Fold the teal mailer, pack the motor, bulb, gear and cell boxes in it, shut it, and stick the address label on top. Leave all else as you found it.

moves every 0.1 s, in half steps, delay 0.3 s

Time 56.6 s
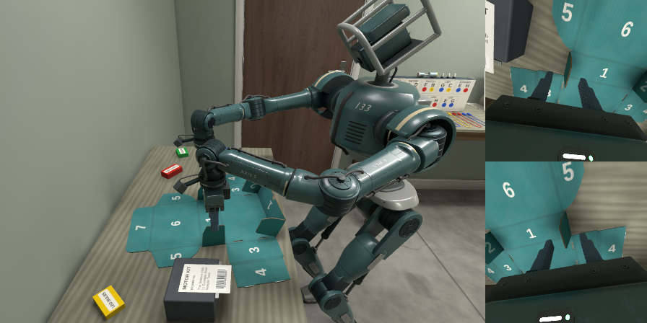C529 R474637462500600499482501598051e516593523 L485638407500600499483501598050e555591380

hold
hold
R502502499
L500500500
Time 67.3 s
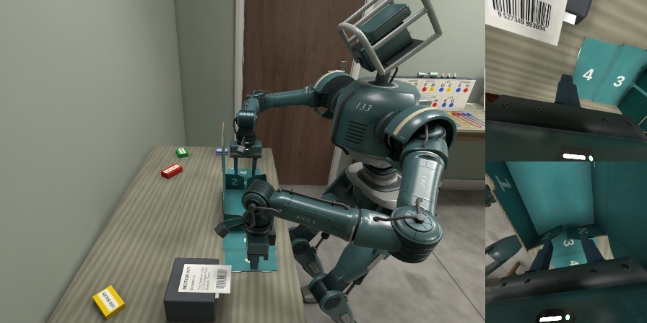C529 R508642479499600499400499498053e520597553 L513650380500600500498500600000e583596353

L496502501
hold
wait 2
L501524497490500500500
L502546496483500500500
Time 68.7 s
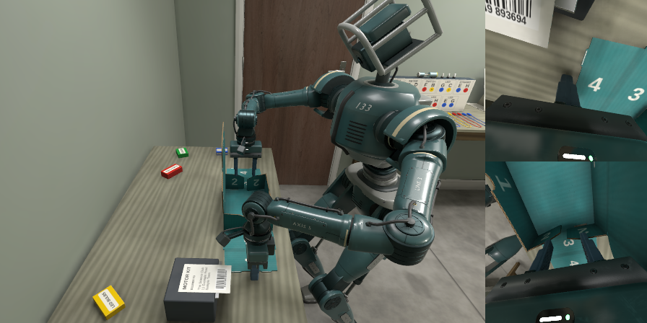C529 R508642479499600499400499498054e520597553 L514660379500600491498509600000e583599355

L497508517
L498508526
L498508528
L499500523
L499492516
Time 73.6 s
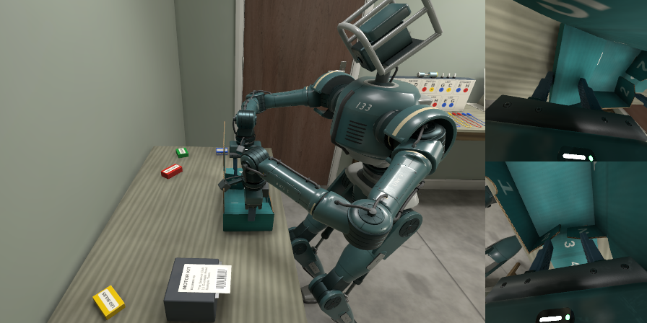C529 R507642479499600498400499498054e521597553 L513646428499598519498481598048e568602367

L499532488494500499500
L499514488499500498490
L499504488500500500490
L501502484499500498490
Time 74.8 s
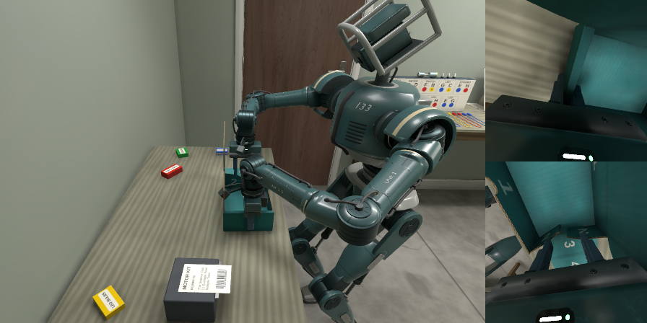C529 R507642479499600498400499498054e521597553 L513656424500600501498499600009e566602370

R505484504503500498505 L495502493497500514508
R509452506503502498500 L493502493498500528500
R506452513502514499500 L490506492497500541500
R502476528502528499497 L492504496497502541500
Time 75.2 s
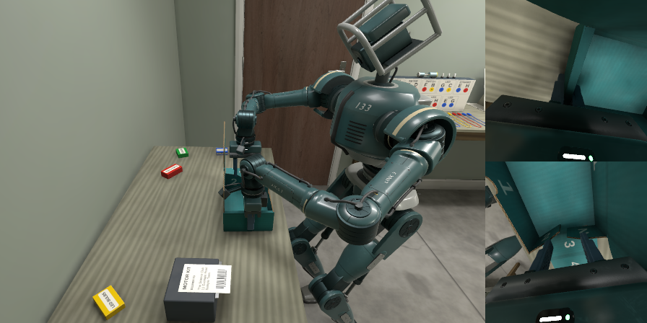C529 R507642479499600498400499498054e521597553 L513656424500600500498500600009e566602370

R502494538502536499500 L493504497496502537500
R502498538500538500497 L494506499496502537500
R503496537500538500500 L494510499495500539500
R503496537500536500497 L494516499496502537500
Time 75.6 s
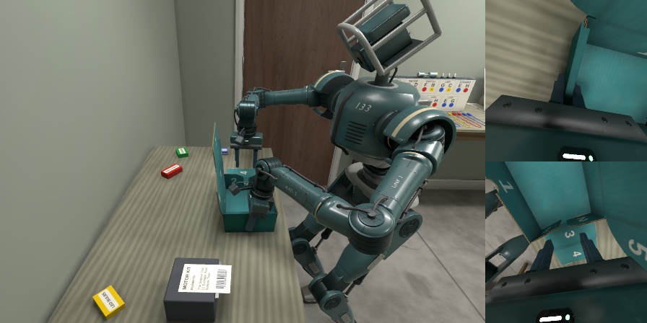C529 R509635482500600500400500508052e520594555 L511656423477597499497501600009e571603365

R503496537500536500500 L499520498496502522500
R502498535502536499497 L502526499
R502500535502538499500 L503530498
R500500536502538499497e517494532 L503536498497500499508
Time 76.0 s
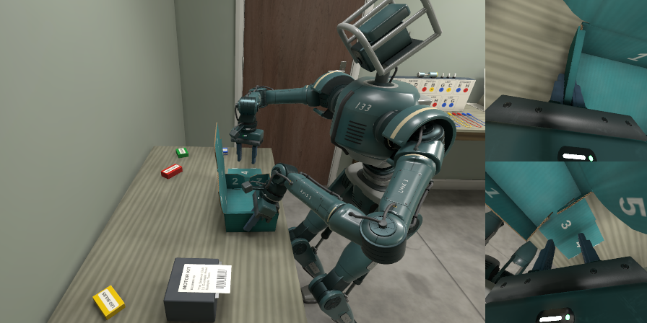C529 R509634491499600499407500538046e524594562 L509656423451587498498501600010e577606362

R499502537500536500500e519490535
R498504536500536500497
R498508536500536500500 L503532498
R498508536501538497497
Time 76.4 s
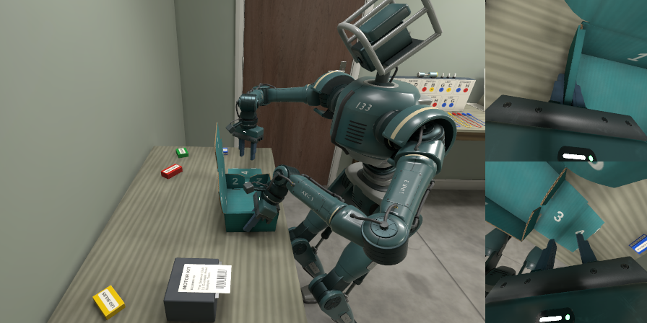C529 R510633499500600500421500561040e527593569 L509657423450587498498501600010e578607361

R498512536501536497500
R497514534500536500497
R495514535500536500500
R495514535502538499497
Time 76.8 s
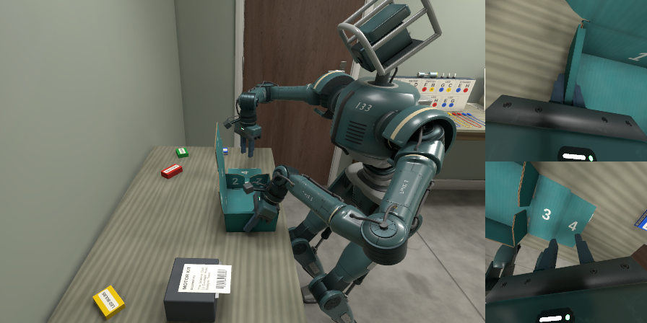C529 R510635506500600499440501580034e532592576 L509657423451587498498501600010e577607361

R496516537502538499500
R495516535500536500497
R496518537500536500500
R497524534502536499497
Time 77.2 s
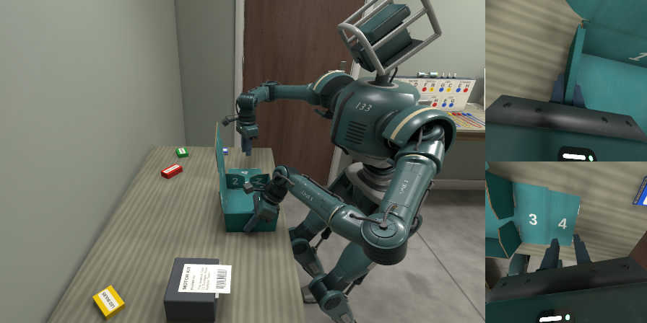C529 R510638514500600500464500593028e537592582 L509657423451587498498502600009e577607361

R498544528502532499500
R497560524500524500497
R497544514500512500500
R498516504500504500497
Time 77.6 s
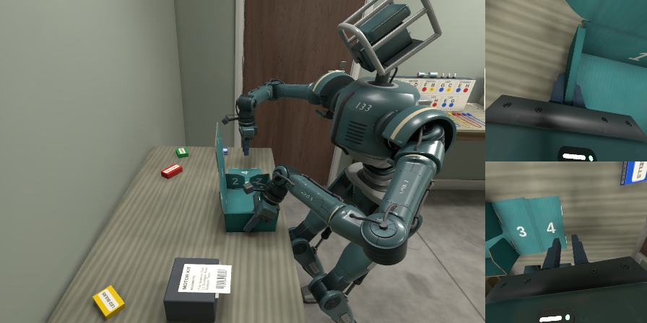C529 R509642521500600500489500599022e542592588 L509657423451587498498502600009e577607361

hold
R497500499500500500497
hold
R497502499500500500497
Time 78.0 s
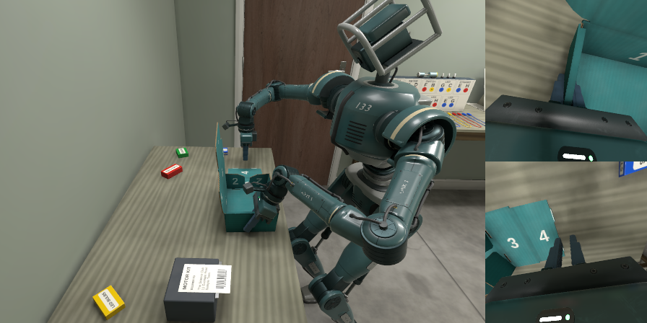C529 R509649524500600499498501600016e545593590 L509657423451587498498502600009e577607361

hold
R499502498502500499497
hold
R499504498502500499495
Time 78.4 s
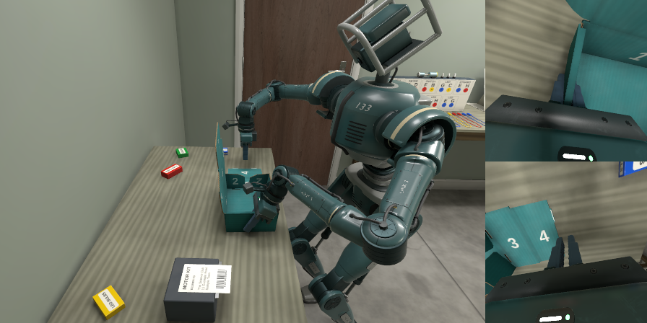C529 R509649524500600499498501600010e545593590 L509657423451587498498502600009e577607361

R503524501510500500500
R508544502517498500500
R507544500
R502530499504500499500
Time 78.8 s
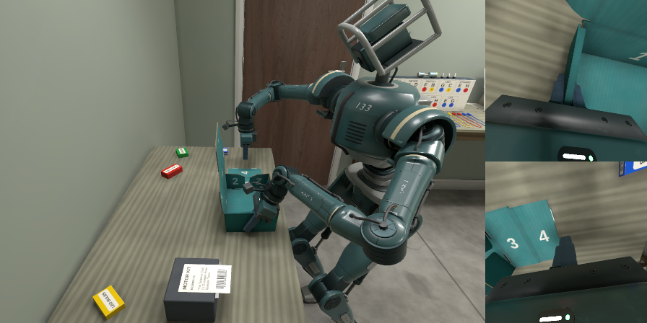C529 R509650524500600501498499600000e545594589 L509657423451587498498502600010e577607361

R499522498
R499522498
hold
R497506499
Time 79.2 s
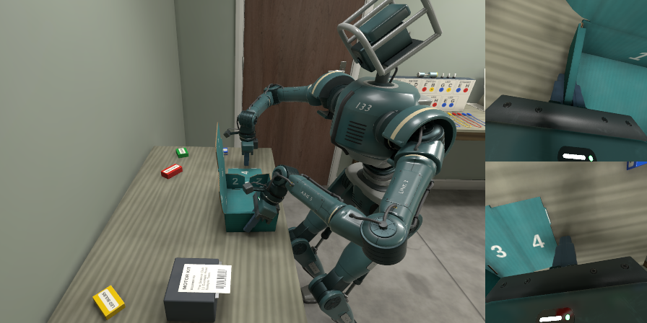C529 R511657524500600508497492600000e543597587 L509657423451587498498502600010e577607362

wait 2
R499506491
R498506482
R498508472e483504482
R498508472
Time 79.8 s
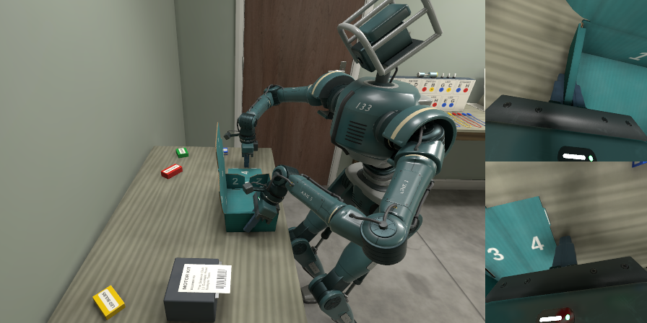C529 R511659524500600508497492600000e543598587 L509657423451587498498502600009e577607362

R500500478
R500492486
R500480486
R499468484
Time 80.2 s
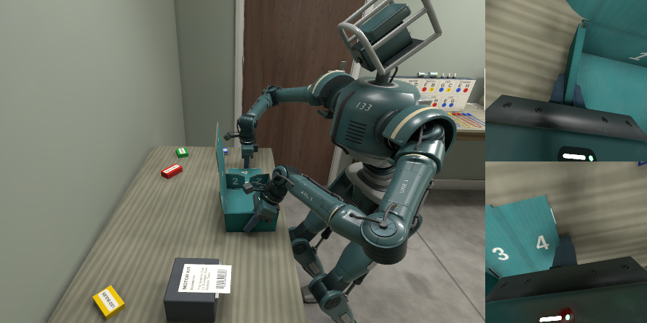C529 R511659521499600509498491600000e541598584 L509657423451587498498502600009e577607362

R499460481
R499452477
R500446471493500500500
R498442465486500500500
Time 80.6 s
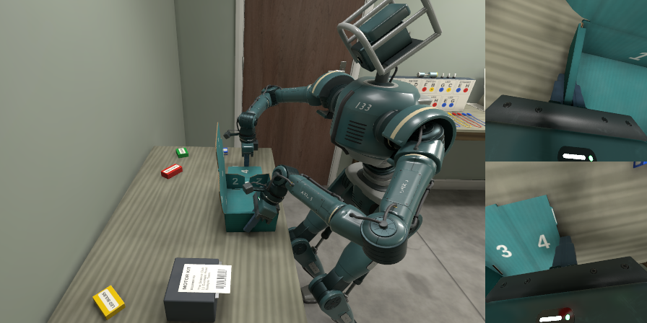C529 R511656521500600510498490600000e540597584 L509657423451587498498502600009e577607361

R499438457484498499500
R498436448487498499500
R500440440493500500500
R499448435496500501513
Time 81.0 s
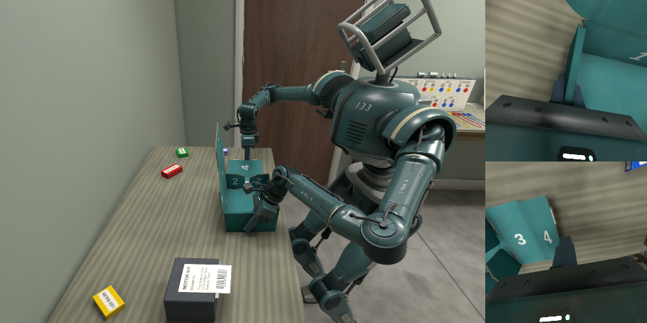C529 R511645516500600506498494600000e538595583 L509657423451587498498502600009e577607362

R499456438493500500500
R498464441487500499523e474490465
R499476442483500500500
R500488447477500499519
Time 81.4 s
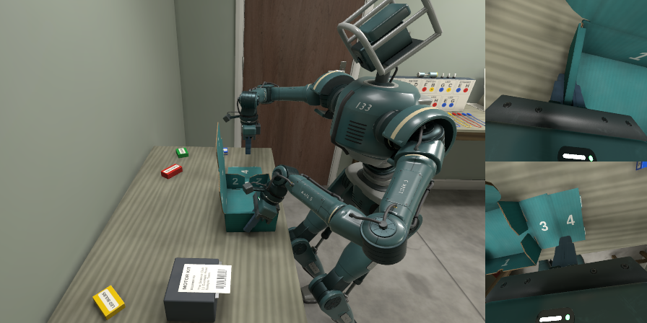C529 R511634507500600500497500600000e531593576 L509657423452587497498502600010e577607362

R499502452476500500500
R499516457476500500519
R499528460477500499500
R498532465480500499519
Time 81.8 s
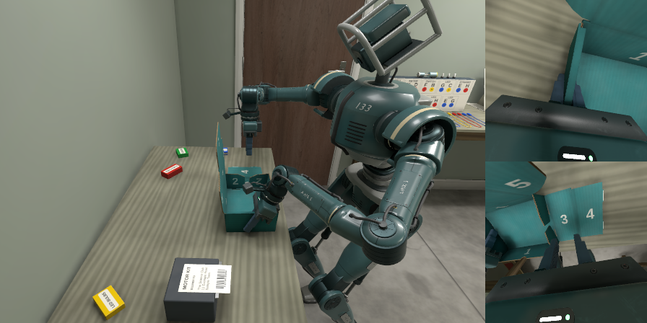C529 R511627493500599488497512599035e527593570 L509657423452587497498502600010e577607362

R500536471487500499500
R500534478493500500525
R498522487
hold
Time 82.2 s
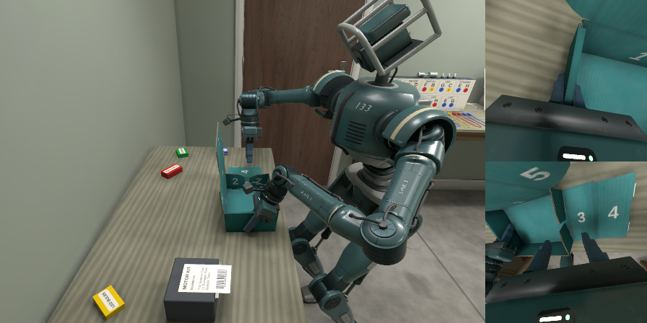C529 R512631485500596472497528596063e529598571 L509657423452587497498502600010e577607362

R499504498
R499506498
R499524496
R498540494
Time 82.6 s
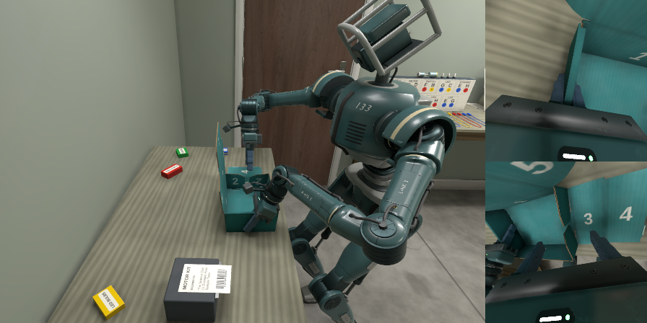C529 R512635482500595469497531595088e529600570 L509657423452587497498502600010e577607362

R499534496
hold
hold
R497502499499500498465
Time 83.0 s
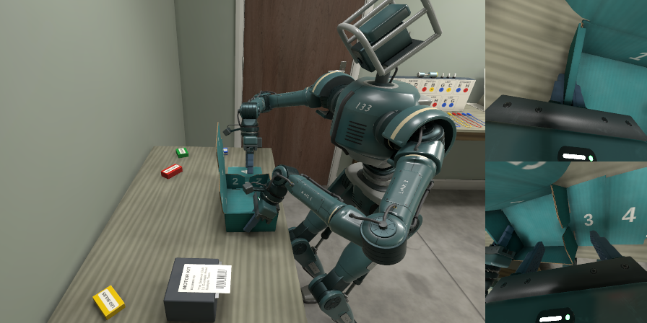C529 R512640481500595469497531595088e530602570 L509657423452587497498502600010e577607362

hold
hold
hold
hold
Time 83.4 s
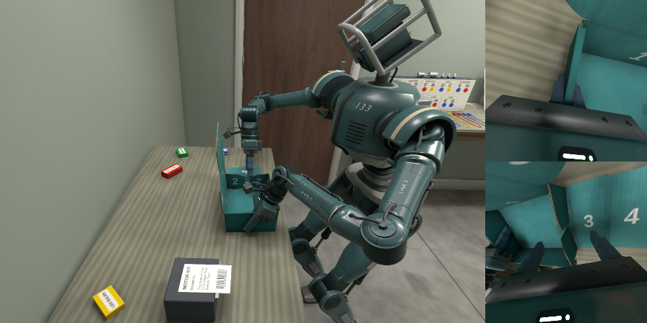C529 R512641481501595469497531595084e530603570 L509657423452587497498502600010e577607362

hold
R497500495
R499504477503500501500
R500508461507500500497
